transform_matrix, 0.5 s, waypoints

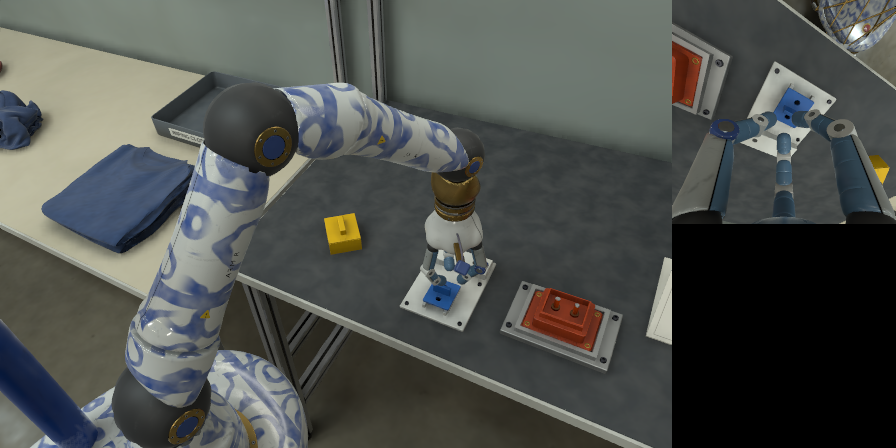R 542 -35 81, 0 -1 -100, -31 95 -1, 22, tips 0 -18 146, 16 10 147, -17 9 147. Base. Camera 51 -419 810, 41 59 -69, 75 -65 -10
matrix: -0.950 -0.314 0.005 0.542 -0.314 0.949 -0.008 -0.035 -0.002 -0.009 -1.000 0.081; gripper: 0.022; thumb: 0.000 -0.018 0.146; index: 0.016 0.010 0.147; middle: -0.017 0.009 0.147
base: 0.000 0.000 0.000

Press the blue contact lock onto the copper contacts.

matrix: -0.946 -0.325 0.006 0.543 -0.325 0.946 -0.004 -0.035 -0.004 -0.005 -1.000 0.075; thumb: 0.000 -0.019 0.146; index: 0.016 0.009 0.147; middle: -0.016 0.009 0.147
